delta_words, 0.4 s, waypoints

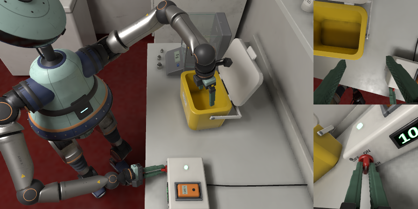R 18 991 374, 90 30 32, 1 72 -70, 11. L 194 702 568, 20 98 8, 36 1 -93, 80. Camera 1030, 0 80 60, 100 0 0

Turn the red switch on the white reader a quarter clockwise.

R right 0 tipaway 0 open 22 L right 0 tipaway 0
